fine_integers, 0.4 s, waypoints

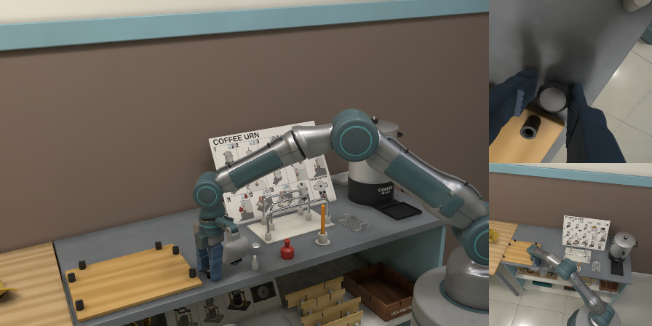R 359 590 834, 1 0 -100, -97 -26 -1, 42. Base. Camera -736 950 1550, 87 -37 -33, -40 -92 -4
35916,58961,83428,-24896,19069,-166,4190,0,0,0

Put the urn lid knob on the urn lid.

35963,59017,83449,-24918,19087,-137,2387,-1,-1,1
